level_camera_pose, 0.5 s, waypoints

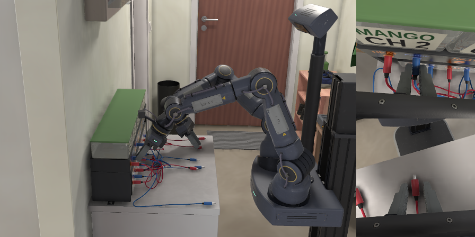R 98 838 1876, 56 81 -14, -25 0 -97, 25. L -129 716 1491, -56 83 1, 2 1 100, 11. Base. Camera 858, 1 36 93, 100 -1 0
R525709719556581486475500403025 L468679623444583501502501600011 B500500500

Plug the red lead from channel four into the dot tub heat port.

R525711719556582486476500403000 L468679623443582501503501600000
